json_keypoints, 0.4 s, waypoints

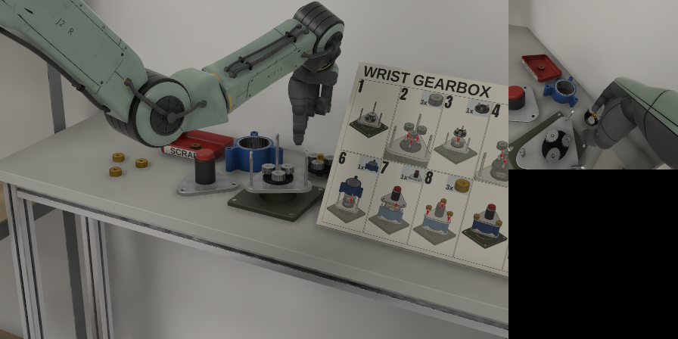R 764 25 125, -3 7 -100, 84 54 1, 28, tips 20 23 149, 19 90 150, 8 51 87, -13 48 79. Camera -399 -909 708, 68 61 -41, 67 -74 0
{"arm": {"points": [767.7, 16.5, 245.0, 743.8, 12.1, 125.1, 784.4, 38.1, 125.7], "thumb": [19.7, 23.0, 148.7], "index": [19.3, 90.1, 149.8], "middle": [8.3, 50.7, 87.0], "ring": [-13.3, 48.2, 79.4]}}

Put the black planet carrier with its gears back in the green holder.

{"arm": {"points": [830.6, 33.9, 196.5, 797.3, 32.4, 76.4, 864.5, 36.8, 76.6], "thumb": [19.7, 11.0, 148.7], "index": [19.3, 102.6, 149.8], "middle": [8.3, 52.7, 90.0], "ring": [-13.3, 48.2, 79.5]}}
